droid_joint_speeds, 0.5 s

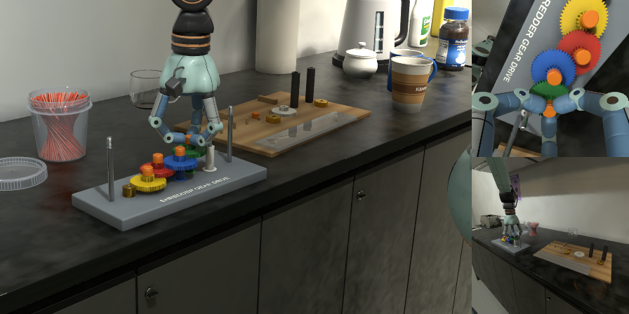R joints -44 37 100 -9 37 44, 354 360 67, 1 1 -100, 99 11 1, 11, tips 0 -14 129, 11 6 130, -13 6 129. Torso joints 274. Base. Camera -505 1048 447, 69 -64 -34, -67 -74 3

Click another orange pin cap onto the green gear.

[-0.01, -0.08, 0.02, 0.01, 0.05, -0.01, 1.00, 0.000, -0.006, 0.004, 0.007, 0.004, 0.010, -0.008, 0.006, 0.008, 0.001, 0.000, 0.000, 0.000]
